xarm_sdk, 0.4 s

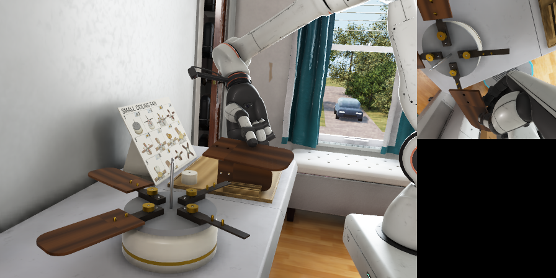R 417 -52 241, -28 94 -20, -10 -23 -97, 0, tips 21 55 177, 34 76 178, 9 76 178, -14 61 79, -31 59 72. Base. Camera 439 728 432, 9 -97 -23, -99 -10 5
arm.set_servo_cartesian([416.6, -52.2, 240.6, -101.4, 9.1, 14.8])
arm.set_gripper_position(2)
arm.move_thumb(21.3, 54.8, 176.6)
arm.move_index(33.7, 76.5, 178.1)
arm.move_middle(8.6, 76.2, 178.3)
arm.move_ring(-14.1, 60.5, 79.3)
arm.move_little(-31.0, 59.0, 72.5)
base.move(0.0, 0.0, 0.0)

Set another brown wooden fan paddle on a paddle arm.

arm.set_servo_cartesian([413.7, 44.7, 178.0, -91.2, 0.4, 6.9])
arm.set_gripper_position(0)
arm.move_thumb(22.5, 72.7, 170.7)
arm.move_index(31.5, 67.7, 174.1)
arm.move_middle(8.1, 66.5, 173.8)
arm.move_ring(-14.3, 60.9, 78.7)
arm.move_little(-30.4, 59.0, 72.6)
base.move(0.0, -0.1, 0.0)
